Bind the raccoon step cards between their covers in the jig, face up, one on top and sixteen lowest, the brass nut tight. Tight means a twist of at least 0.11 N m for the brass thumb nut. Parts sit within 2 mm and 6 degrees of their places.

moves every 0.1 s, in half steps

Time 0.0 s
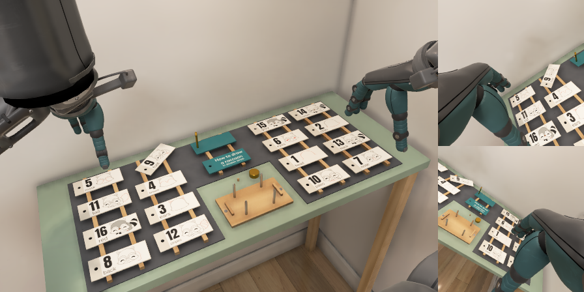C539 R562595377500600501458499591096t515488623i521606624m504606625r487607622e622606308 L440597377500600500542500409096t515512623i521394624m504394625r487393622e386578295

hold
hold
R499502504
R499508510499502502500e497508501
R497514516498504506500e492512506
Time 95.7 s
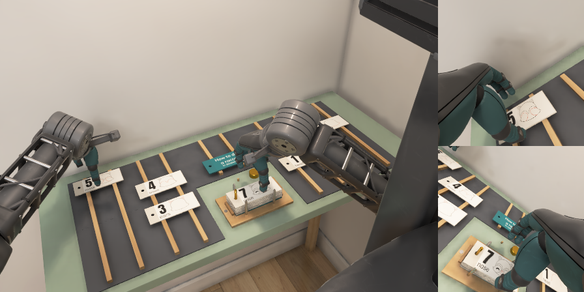C539 R511637395499600503458497591068t515505624i524588625m506588625r490540566e596639351 L414647414499600503542503409061t515491624i524416626m506415625r490460566e413597299

hold
hold
R508500515t500502500i500498500m500499500
R515502532r500501499
R528504557r500501500
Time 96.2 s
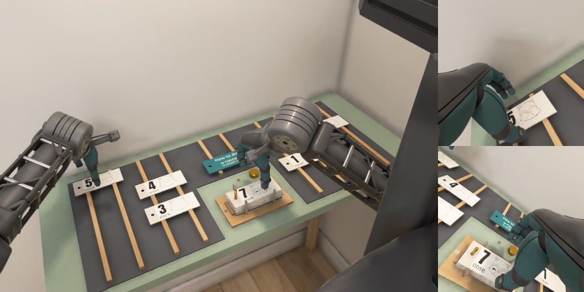C539 R512637398499600503458497591066t515506624i524587625m506588625r490540565e597639352 L414647414499600503542503409061t515491624i524416626m506415625r490460566e413597300

R537506577t500502500i500498500m500498500r500500499
R545506590499502502500m500499500r500500501
R546508594t500502500i500498500m500499500r500500499
R546510594m500499500r500500501
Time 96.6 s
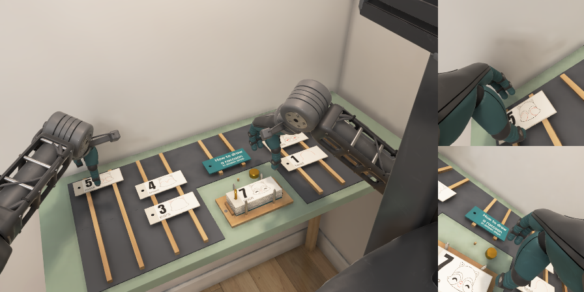C539 R520638415498600502458497591063t515508624i524585625m506587625r490540565e602636355 L414647414499600503542503409061t515491624i524416626m506415625r490460566e413597299

R546514594t500502500r500500499
R546514594500502500500t500501500i500501500m500499500r500500501
R547516592m500499500e518476522
R543516589
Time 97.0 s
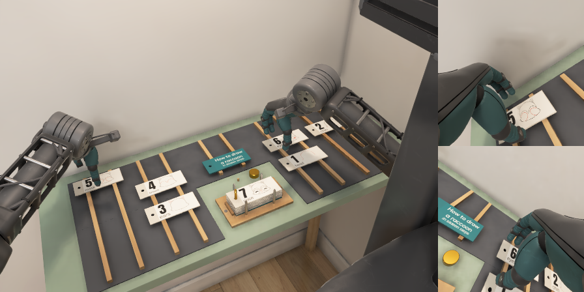C539 R529641434498600502459498591061t515509624i524585625m506586625r490540566e605632359 L414648414499600503542503409061t515491624i524416626m506415625r490460566e413597299

R541522582
R530524560
R518526535
hold
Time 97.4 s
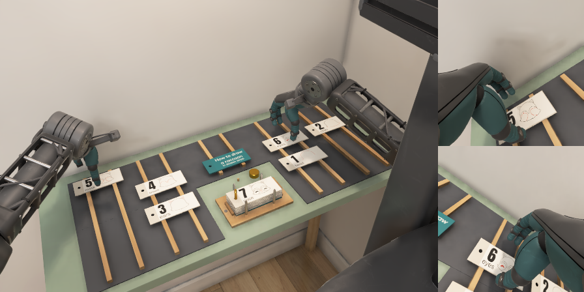C539 R536646447498600502459498591061t515509624i524585625m506585625r490541566e606629362 L414647414499600503542503409061t515491624i524416626m506415625r490460566e413597299

R501508503
hold
hold
R500500500
hold
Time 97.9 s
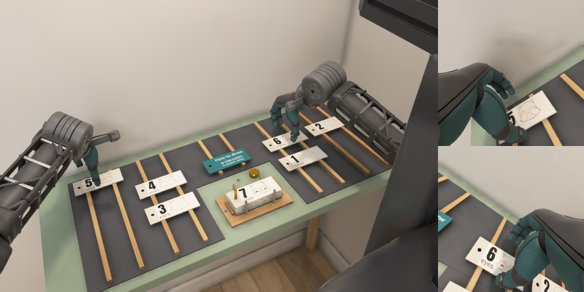C539 R536647447498600502459497591061t515509624i524585625m506585625r490541566e606629362 L414647414499600503542503409061t515491624i524416626m506415625r490460566e413597300

R500510500
R501528498499502502500
R501540498
R501538498
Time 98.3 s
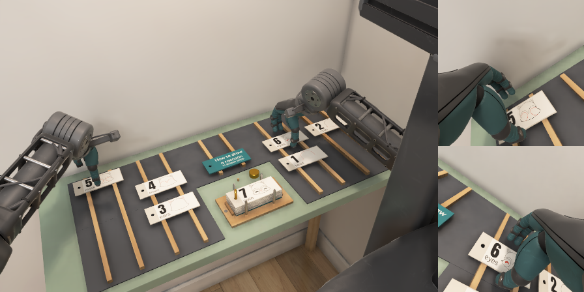C539 R536652447498600502460497592061t515509624i524585625m506585625r490541566e606631360 L414648414499600503542503409061t515491624i524416626m506415625r490460566e413597300

R501526498
R500512500
hold
hold
hold
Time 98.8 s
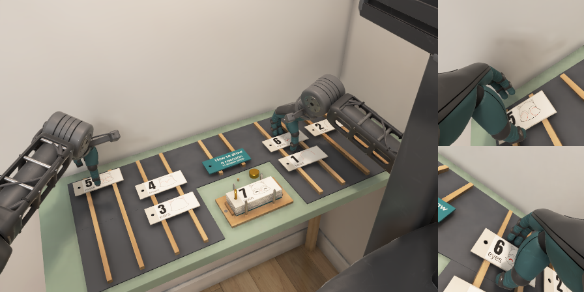C539 R536655447497600502460497592061t515509624i524585625m506585625r490541566e607632359 L414647414499600503542503409061t515491624i524416626m506415625r490460566e413597300

Rt500511500i500487500m500488500
hold
Rt500511500m500490500
Rt500501500i500502500m500501500r500500499
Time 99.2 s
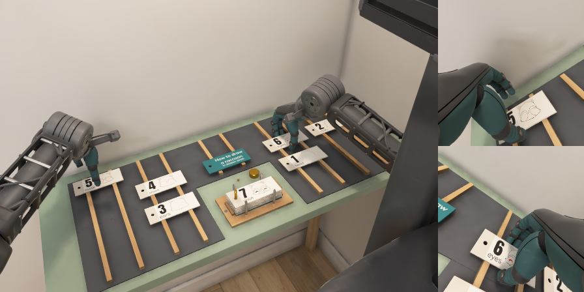C539 R536655447497600502460497592046t515514625i524576625m506576626r490541566e607632359 L414647414499600503542503409061t515491624i524416626m506415625r490460566e413597300

Rm500502499
Rr500500498
R500492500t500503500i500498500m500498500
R500478500m500498500
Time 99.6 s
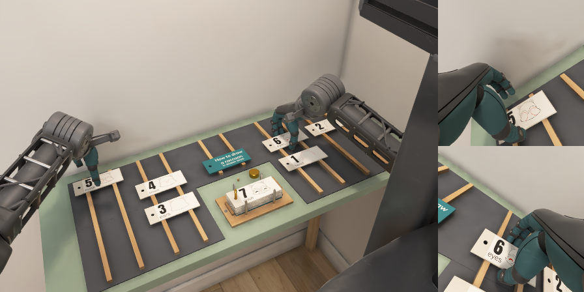C539 R536654447498600502460497592048t515515625i524578625m506578626r490541564e607632360 L414647414499600503542503409061t515491624i524416626m506415625r490460566e413597300

R496462492
R488452479
R478450457i500499500
R467454437
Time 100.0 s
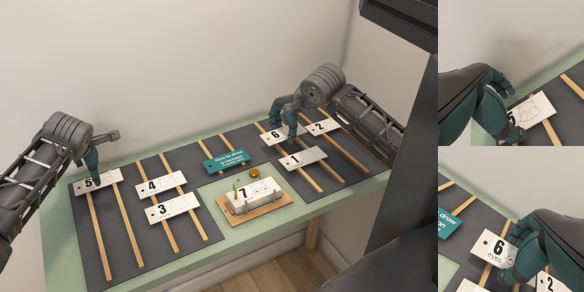C539 R533644441497600502460497592047t515515625i524577626m506578625r490541564e606631360 L414647414499600503542503409061t515491624i524416626m506415625r490460566e413597300

R460460420
R455464410
R454472406
R453484402
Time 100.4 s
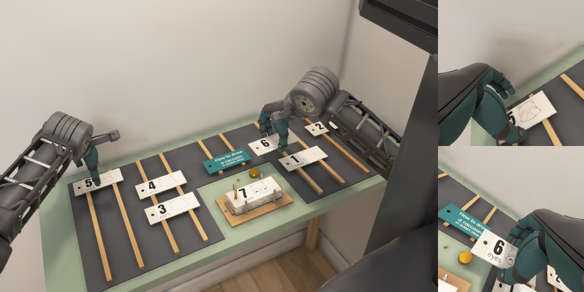C539 R525638426497600502460497592047t515515625i524578626m506578625r490541564e604634358 L414647414499600503542503409061t515491624i524416626m506415625r490460566e413597300

R451492401
R450498398
R452502405
R458506413
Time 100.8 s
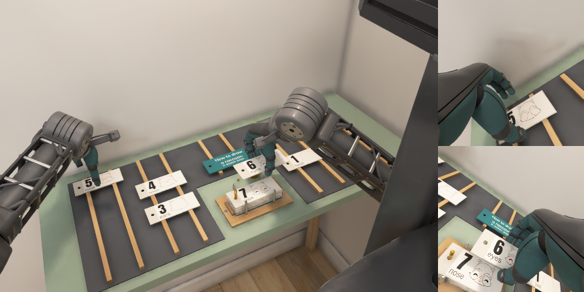C539 R515638403497600502460497592047t515515625i524578626m506578625r490541564e599638353 L414647414499600503542503409061t515491624i524416626m506415625r490460566e413597300

R467512433e486510485
R480518458500498500500e497508489
R491518481
R498510493
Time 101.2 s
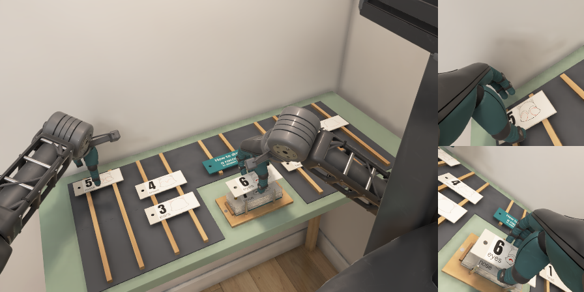C539 R511641395497600502459497591047t515515625i524578626m506578625r490541564e598641350 L414648414499600503542503409061t515491624i524416626m506415625r490460566e413597300

hold
hold
R500504500497500501500
R500508500495500503500
R500510500
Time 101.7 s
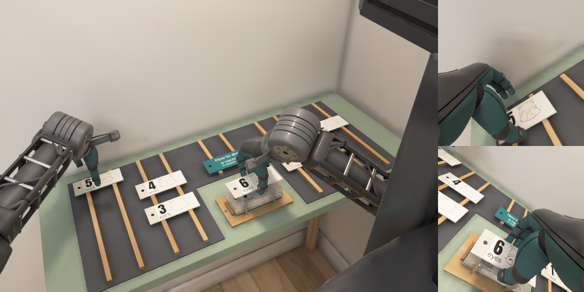C539 R511642395497600501459498591047t515515625i524578626m506578625r490541564e598641350 L414647414499600503542503409061t515491624i524416626m506415625r490460566e413597300

R500510500
hold
hold
hold
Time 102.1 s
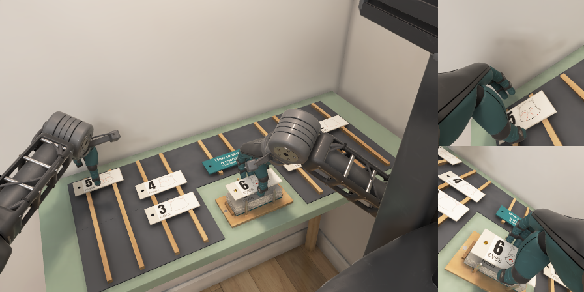C539 R511643395496600500459498591047t515515625i524578626m506578626r490541564e598641349 L414647414499600503542503409061t515491624i524416626m506415625r490460566e413597300

R500506500500502500500 L500518500
R500514500 L503536499
R500522500 L503544497
R500524500 L501532498
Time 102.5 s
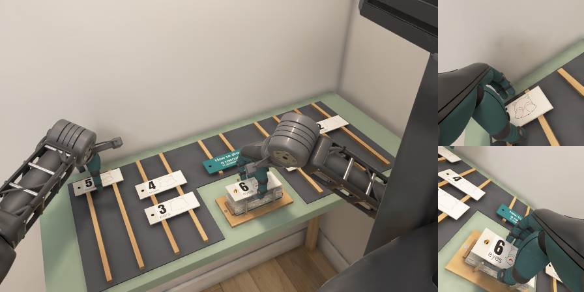C539 R511645395496600500460498592047t515515625i524578626m506578626r490541564e599642348 L415653414499600503542503409061t515491624i524416626m506415625r490460566e414599299

R500522500 L500518500
R500518500 L499506502
hold
R500504500
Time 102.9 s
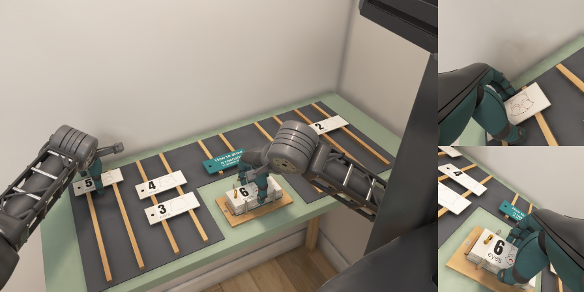C539 R511649395496600500460498592047t515515625i524578626m506578625r490541564e600643347 L415655414499600503542503409061t515491624i524416626m506415625r490460566e414600300

hold
hold
R500500500t500501500 Lt500488500i500511500m500512501
R500496500t500499500i500499500m500499500
R500482500t500498500i500502500m500502500 Lt500489500i500510500m500510500
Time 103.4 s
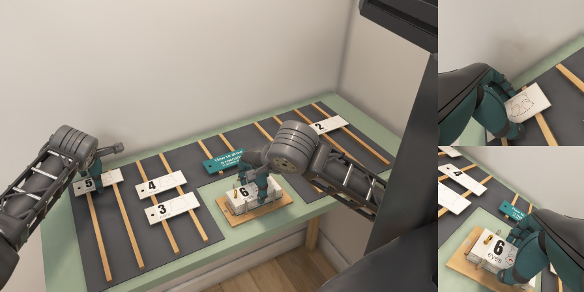C539 R511648395496600500460498592048t515514625i524577626m506578625r490541564e600643347 L415655414499600503542503409046t515485625i524423626m506423626r490460566e414600300

R501466503t500496500i500505500m500505500 Lt500499499i499499499m500499499
R514452517t500494500i500508500m500507500r500500501 Lr500500499
R528452536t500495500i500506500
R550466560r500500502 Lt501497500i500501500m500502500r500499498
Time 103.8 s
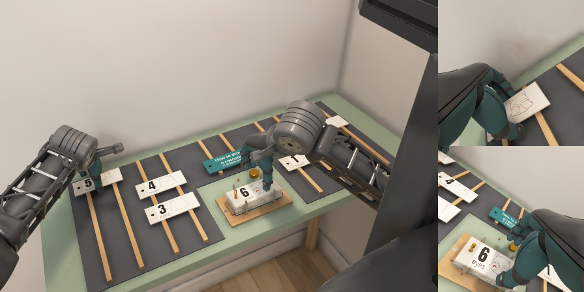C539 R513640398496600500460498592060t515509625i524584626m506584625r490541564e599641350 L414655414499600503542503409048t515485624i523422625m506421625r490460565e414600300

R566484577t500500499 Lt500498500
R574498584
R574504586 L500498500
R572508585503500499500 L500484500
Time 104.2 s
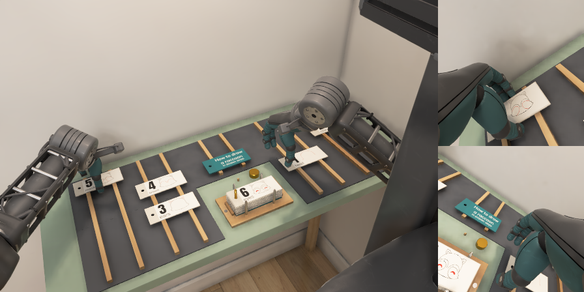C539 R527639415496600500460499592061t515509624i524585626m506585625r490541566e607637353 L415655414499600503542503409048t515485624i524422625m506422626r490459564e414600300

R572508585 L504468499
R574508584 L522456496
R574508584 L545456491
R574508584503500499500 L574464485
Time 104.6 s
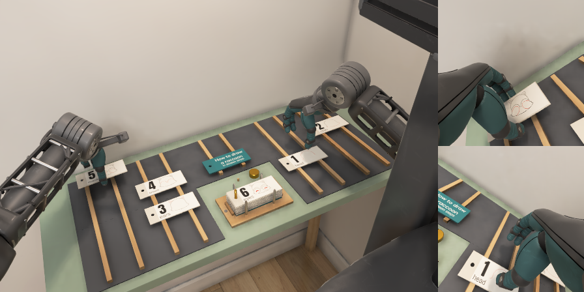C539 R544641434497600501460498591061t515509624i524585626m506585625r490541566e615634356 L421647413499600503542503409048t515485624i524422625m506422626r490459563e413598299

R574508586 L594474481e500490506
R574508586 L607482479
R574510586 L609482480
R570510583 L613486479
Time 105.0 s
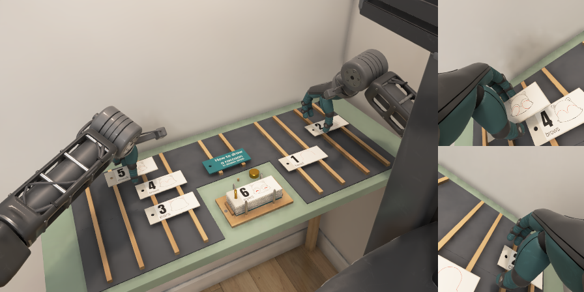C539 R559643452497600501459498591061t515509624i524585626m506585625r490541566e619629359 L442643409499600503542503410048t515485624i524422625m506422626r490459563e414597300

R566514575503500499500 L613484479
R550518555 L613484479
R529524534 L612484478e526502537
R512518514 L612486477e532500544
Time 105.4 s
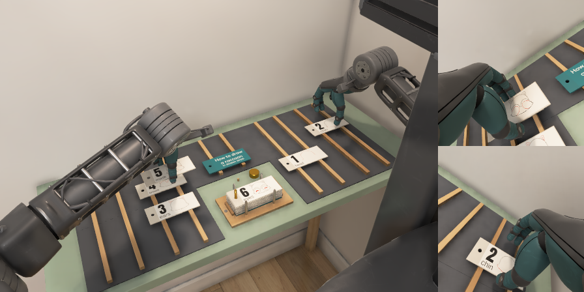C539 R568646462498600502459497591061t515509624i524585626m506585625r490541566e619625362 L465640404499600503542503410048t515485624i524422625m506422626r490459563e419599307

L612486478e538504546
L613492479e547508550
L615496480e550510549
L613498479e555510551
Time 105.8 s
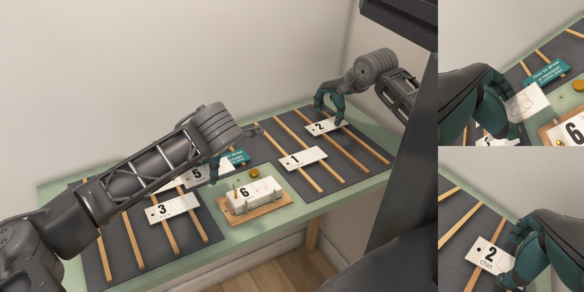C539 R568647462498600502459497591061t515509624i524585626m506585625r490541566e619625362 L488638400499600503542503410048t515485624i524422625m506422626r490459563e427600316

L612500478e562508551
L605502479
L594506481
L565516487
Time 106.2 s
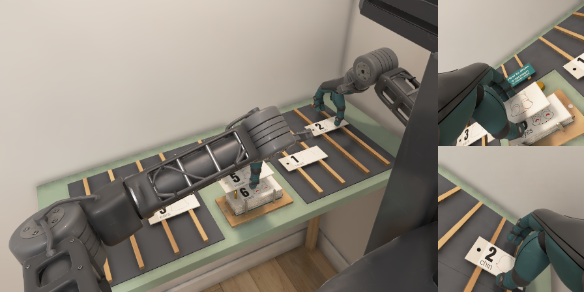C539 R568647462498600502459497591061t515509624i524585626m506585625r490541566e619625362 L507638396499600503542503409048t515485624i524422625m506422626r490459563e439603325

L538522493
L513516498
hold
L500500500
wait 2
L500504500499500502500
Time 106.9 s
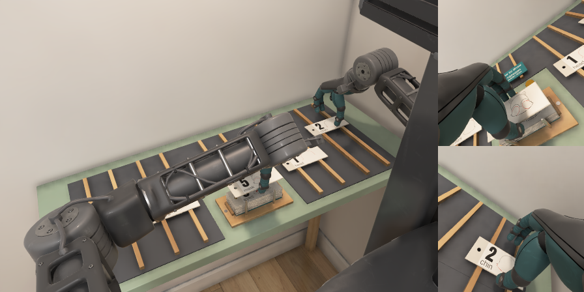C539 R568647462498600502459497591061t515509624i524585626m506585625r490541566e619625362 L512641395499600503542503409048t515485624i524422625m506422626r490459563e443604327

L500510500499500504500
L502512501499500504500
L502510501
L500506500
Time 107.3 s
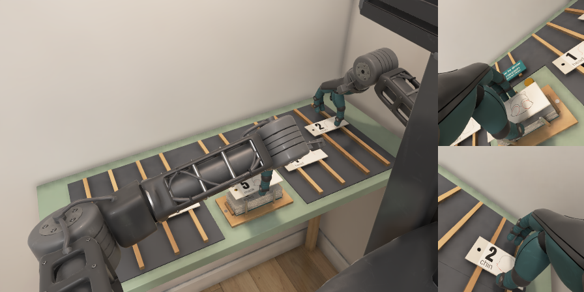C539 R568647462498600502459497591061t515509624i524585626m506585625r490541566e619625362 L512643395497600502542503409048t515485624i524422625m506422626r490459563e444605327

hold
hold
hold
L500506500
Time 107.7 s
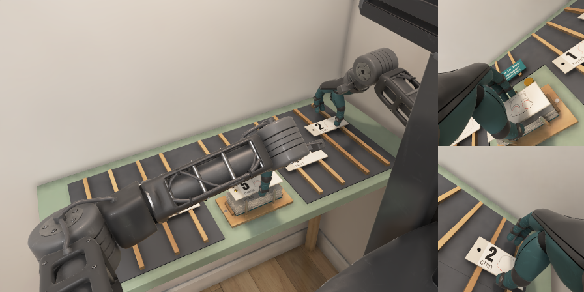C539 R568647462498600502459497591061t515509624i524585626m506585625r490541566e619625362 L512644395497600502542503409048t515485624i524422625m506422626r490459563e443605327

L498512499
L498520499
L498522499
L500520500
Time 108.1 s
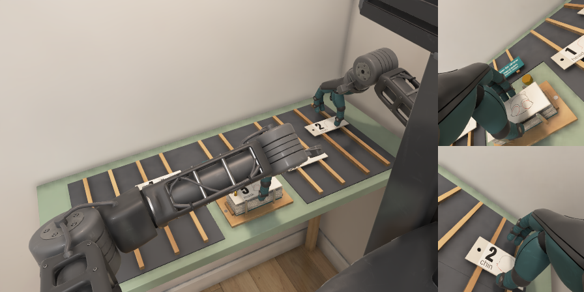C539 R568647462498600502459497591061t515509624i524585626m506585625r490541566e619625362 L511648395497600502542503409048t515485624i524422625m506422626r490459563e443607326

L500516500
L500510500
L500504500500502500500
hold
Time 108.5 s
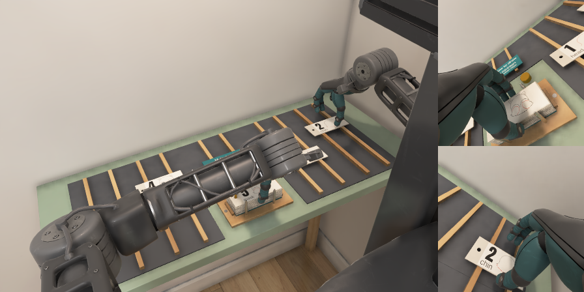C539 R568647462498600502459497591061t515509624i524585626m506585625r490541566e619625362 L511649395497600502542503409048t515485624i524422625m506422626r490459563e443608326

hold
L500498500
L500494500t500499500m500501500
L500480500t500501500i500499500m500499500e498486506
L495464503t500503500i500496500m500496500e496478507
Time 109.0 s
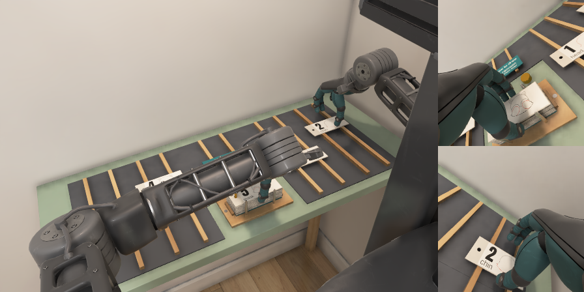C539 R568647462498600502459497591061t515509624i524585626m506585625r490541566e619625362 L512648395497600502542503409048t515486624i524422625m506422626r490459563e443607326

L472454508t500505500i500494500m500494500
L445454514t500505500i500494500m500494500r500500501
L416470520r500501502
L395488526501498498500
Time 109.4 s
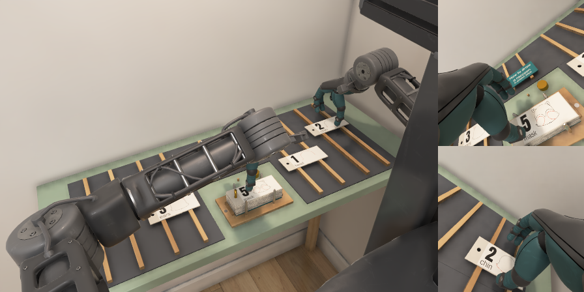C539 R568647462498600502459497591061t515509624i524585626m506585625r490541566e619625362 L502639398497600502542503409060t515491624i524416625m507416626r490459564e437602324

L384502529e437488453
L384508529r500500501e442488452
L384512529501500498500e449488455
L386516529
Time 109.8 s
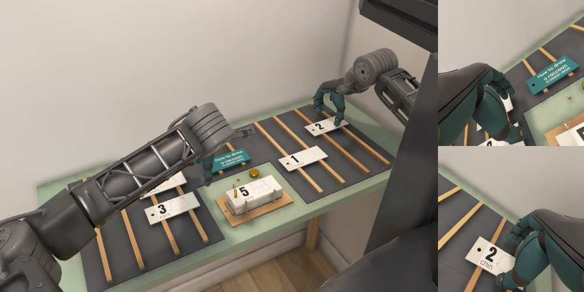C539 R568647462498600502459497591061t515509624i524585626m506585625r490541566e619625362 L481640403498600502542503409061t515491624i524415625m507415626r490460566e425600314

L386520529
L395522526
L421526519
L452528512
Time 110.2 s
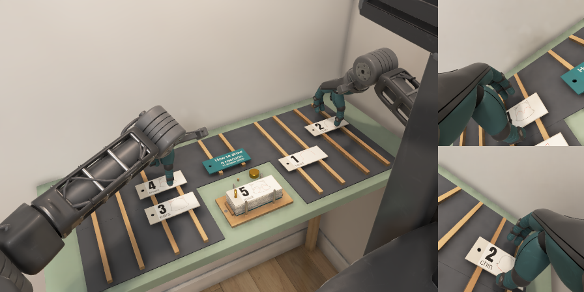C539 R568647462498600502459497591061t515509624i524585626m506585625r490541566e619625362 L458645409499600502542502409061t515491624i524415625m507415626r490460566e419600307

L479520506
hold
hold
hold
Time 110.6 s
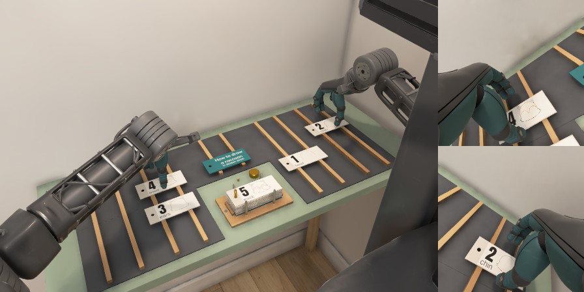C539 R568647462498600502459497591061t515509624i524585626m506585625r490541566e619625362 L455647409499600502542503409061t515491624i524415625m507415626r490460566e419601306

L500520500501500498500
L500538500
L501544498
L503532499
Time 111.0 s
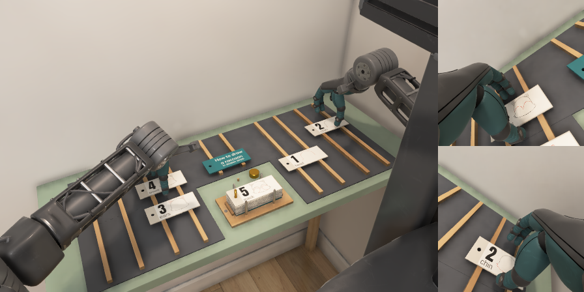C539 R568647462498600502459497591061t515509624i524585626m506585625r490541566e619625362 L455654409500600503542502410061t515491624i524415625m507415626r490460566e420603306

L500518500
hold
hold
hold
Lt500488500i500512500m500512499
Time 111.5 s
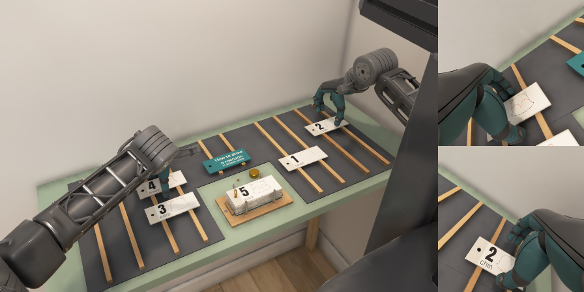C539 R568647462498600502459497591061t515509624i524585626m506585625r490541566e619625362 L455655409500600503542502410061t515491624i524415625m507415626r490460566e420604306

hold
Lt500498500i500503500m500504500
Lt500499500m500498500r500500499
Lr500500498
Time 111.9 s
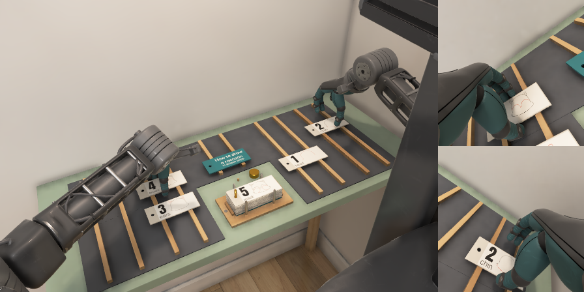C539 R568647462498600502459497591061t515509624i524585626m506585625r490541566e619625362 L455655409500600503542502409049t515486624i524421626m507421625r490460566e420604306

Lt501497500i500501500m500501500
L500492500e497490501
L500478500t500498500r500500499e495484503
L509462499t500497500
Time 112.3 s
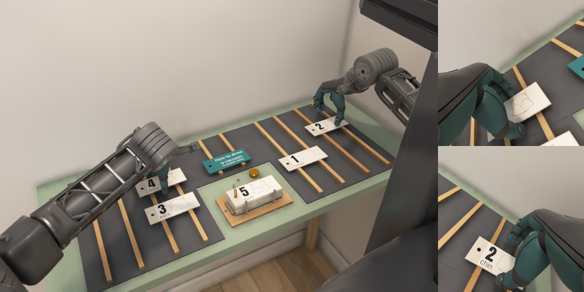C539 R568647462498600502459497591061t515509624i524585626m506585625r490541566e619625362 L455653409500600503543503410048t515485624i524422626m507422626r490460564e419602306

L525452493
L550448488
L571454482
L586460479
